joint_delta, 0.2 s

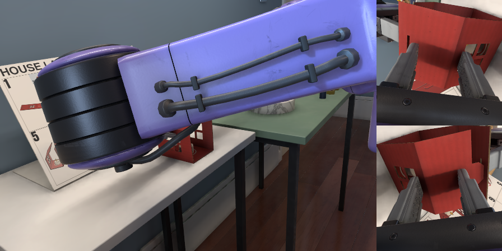R joints 103 48 56 93 -8 -46 17, 543 -102 103, 6 80 -60, 5 59 80, 51. L joints 76 35 85 79 -10 -56 15, 550 -9 105, -7 -93 -37, 3 37 -93, 56. Torso joints 678. Base. Camera 115 566 337, 53 -79 -32, -84 -53 -7

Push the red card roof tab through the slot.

R500500500500500500500499 L502492498499498508501500 B500500500
